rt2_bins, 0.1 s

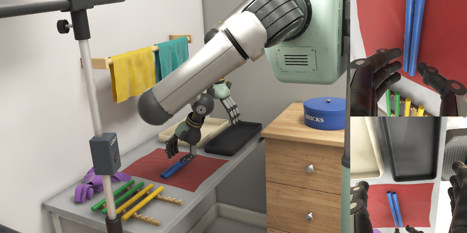R 463 -205 897, 1 0 -100, -100 0 -1, 126, tips 0 -75 145, 23 74 147, 0 74 147, -23 74 147. L 500 50 833, 51 0 -86, -86 -1 -51, 23, tips 0 22 145, 23 -19 147, 0 -19 147, -23 -19 147. Base. Camera -245 1092 1393, 55 -78 -31, -83 -55 -9

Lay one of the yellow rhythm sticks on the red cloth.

0 128 128 128 128 128 128 0 128 128 128 128 128 128 128 128 128 128 128 128 128 129 129 128 128 128 209 128 128 128 128 128 128 128 128 128 128 128 128 128 128 128
